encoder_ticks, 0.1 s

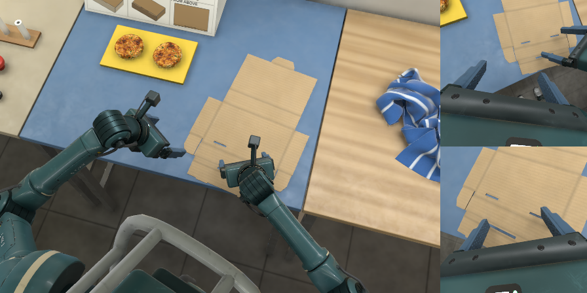R joints 34 16 -54 97 -163 70 30, 520 -3 45, 57 28 -77, 45 -89 0, 100. L joints 36 42 -33 116 -126 86 10, 488 179 157, 41 -30 -86, -58 -82 0, 100. Torso joints 480. Base. Camera 67 -105 1184, 38 14 -91, 28 -96 -3
2430,2231,1436,3154,198,2840,2394,100,2456,2528,1674,3368,613,3027,2166,100,480,0,0,2048

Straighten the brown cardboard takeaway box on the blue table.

2425,2226,1415,3089,184,2762,2395,100,2453,2528,1674,3368,612,3024,2165,100,481,0,0,2048
